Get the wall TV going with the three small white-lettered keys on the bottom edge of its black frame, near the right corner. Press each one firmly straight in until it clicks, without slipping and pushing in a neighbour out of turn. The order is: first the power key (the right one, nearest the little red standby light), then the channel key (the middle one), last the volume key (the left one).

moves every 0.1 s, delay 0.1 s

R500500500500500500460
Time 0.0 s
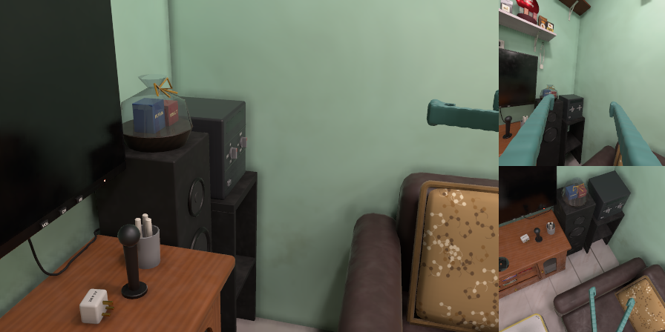C521 R607563488447507584585503553190e591475329

R494501500500499500460
R485504500500498499460
R475508500499497499500
R466510500499496499500
R459512501498495498460
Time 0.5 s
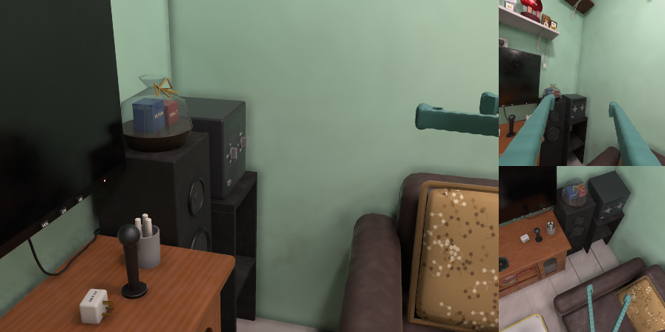C521 R595566488443508582582502557174e589475329

R454513501498494498460
R450514500498493498460
R448515500498493498460
R447515500499493498460
R447515500499493498460
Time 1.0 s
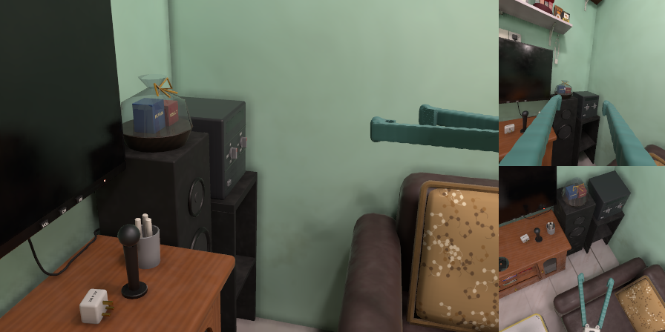C521 R568574489435513575576501565129e586475329

R447516500498492498460
R446516499498492497460
R447516500498492497460
R447515500498493498460
R447515501498493498460
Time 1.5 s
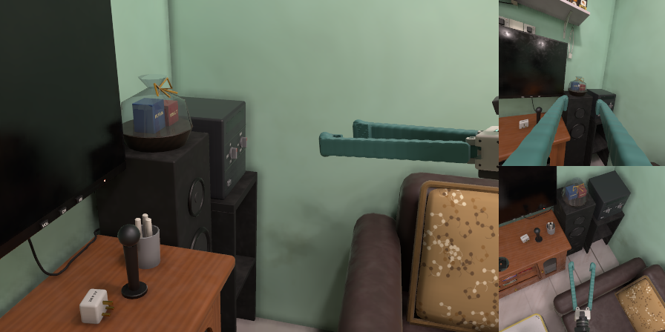C521 R543582490428517567568500573089e585475332

R446515500499493498460
R447516501499493498460
R447515500499492498460
R447515500499492498460
R448515500498493498460
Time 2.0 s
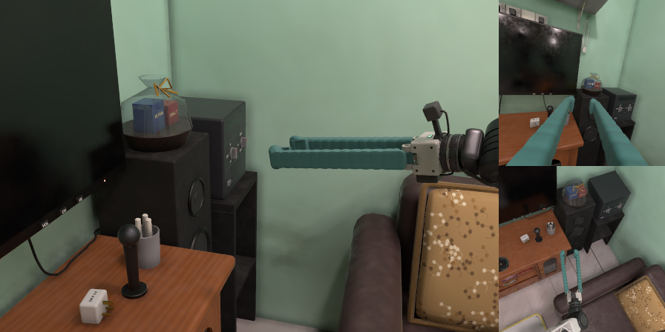C521 R514590491421522557559499581044e583476340

R447516500498493498460
R447515500499493498465
R447516501499493499500
R447515500499494499500
R447516500499494498500
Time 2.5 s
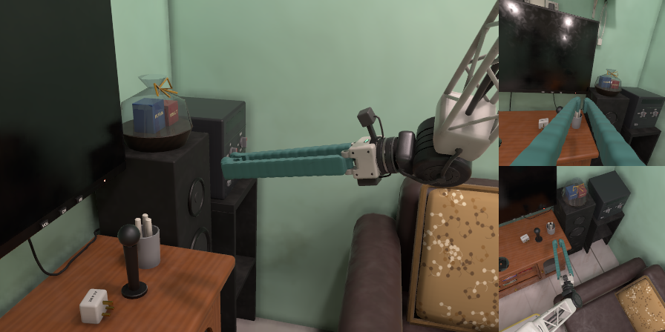C521 R486599491416526548549500587000e579478352

R447515500499493498500
R447515501499493498500
R447516501499494499500
R447515500500494499500
R447516500500494499500
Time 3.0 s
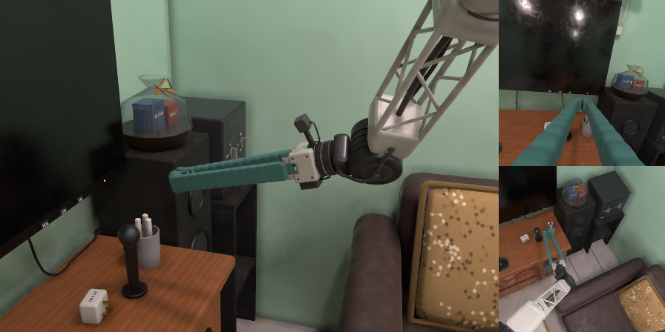C521 R458607492413531538540500592000e570481366

R449515500499494499500
R451515501499494499500
R455514501500495499500
R460511500500496499500
R468508500500496499500
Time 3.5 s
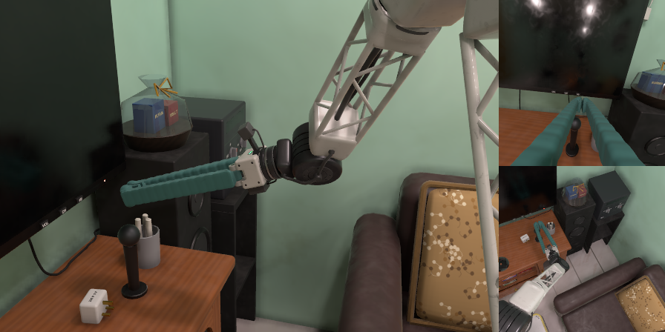C521 R431615492410534529530500595000e558486378

R475507500
R484505501
R493501500500499501500
hold
hold
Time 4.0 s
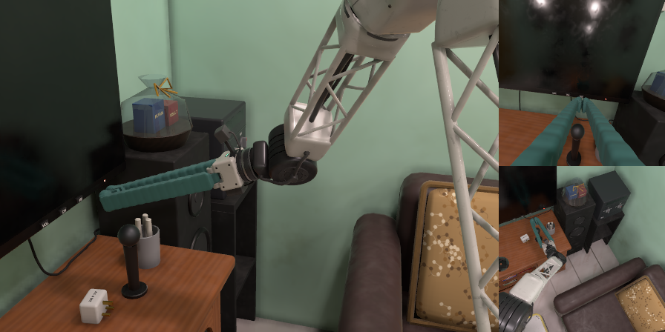C521 R426616493410534526528500596000e554488382

R499501500
R490508501500501500500
R480513502
R475513503500501500500
R476507504
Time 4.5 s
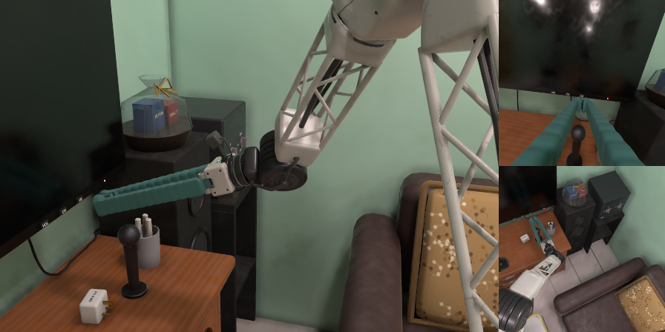C521 R419621494410534527529500596000e550490385

R481503504
R486501503
R490499503
R492499502
R494499502
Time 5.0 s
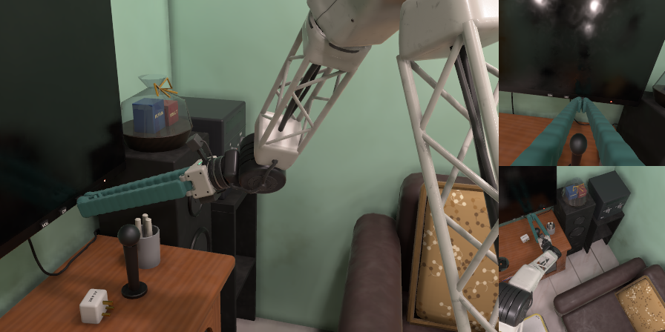C521 R411622496410534528529500596000e546492388

R495499501
R495500501
R495500501
hold
hold
R507500498
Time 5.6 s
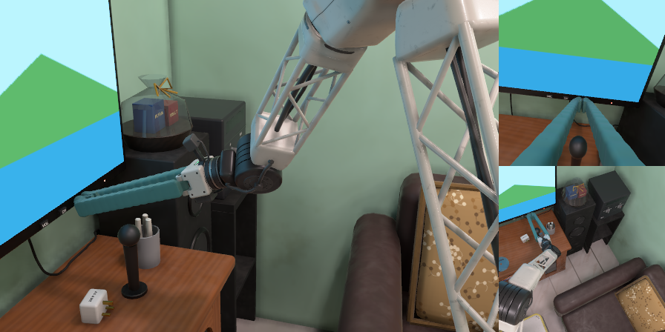C521 R410621496410534528529500596000e545492388

R516500493
R512499478
R501500466
R491500465
R486500473
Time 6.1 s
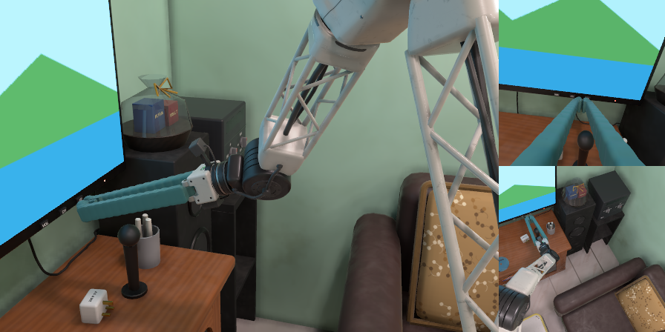C521 R413621486410534528530500595000e547489380

R485500486
R487500498
R490501503
R493500502
R495500502
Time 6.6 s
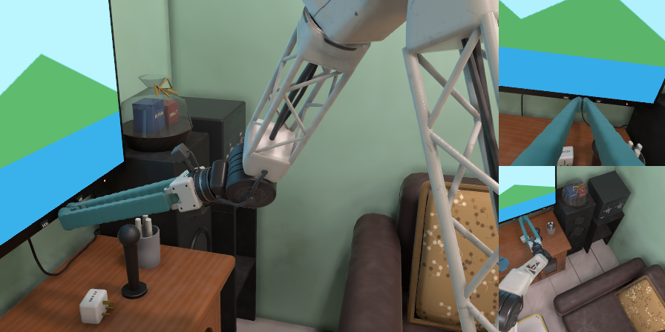C521 R406621481410534528530500596000e544489379

R495500502
R495500502
hold
hold
R507500498
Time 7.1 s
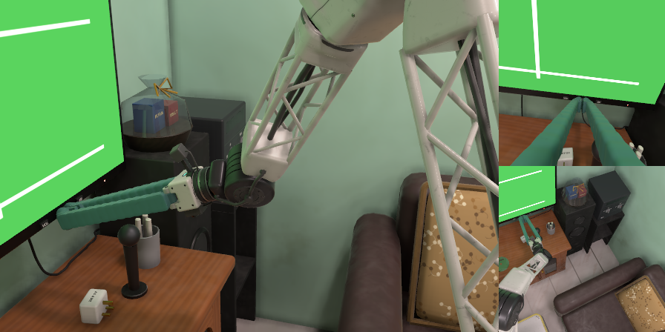C521 R406621482410534527529500596000e544489380

R516500493
R512499478
R500500466
R491500465
R486500474
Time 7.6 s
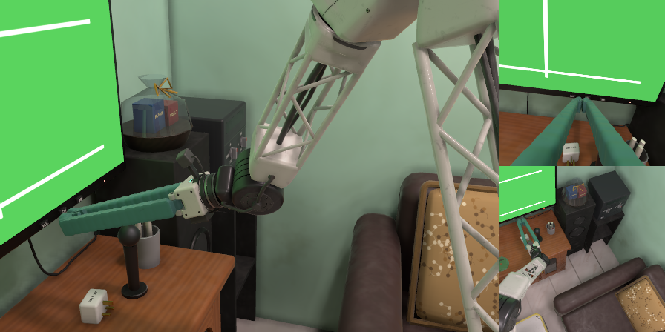C521 R409621471410534528530500595000e546486372

R485500487
R488500497
R491500502
R493500503
R494499502
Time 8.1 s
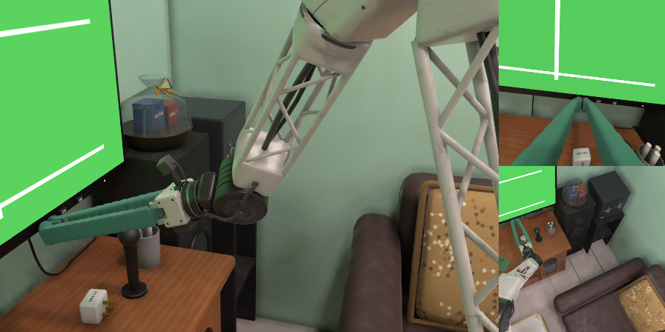C521 R402621467410534528530500596000e544486371

R494500502
hold
hold
R508500499500501500540
R521499495500501500540
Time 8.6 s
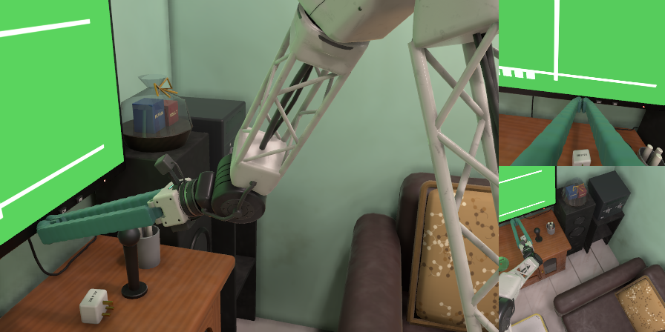C521 R403621467410534528530500596000e544486371

R534494490500500500540
R541488488499500499540
R545481487499500499540
R546479486500500499540
R543478487500500499540
